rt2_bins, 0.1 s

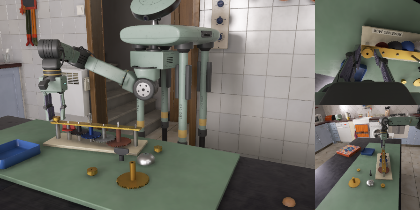R 680 -77 118, 0 0 -100, -48 88 0, 36. Base. Camera 1258 811 395, -79 -57 -24, -58 81 0

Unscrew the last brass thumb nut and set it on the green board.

0 128 128 128 128 128 85 178 128 128 128
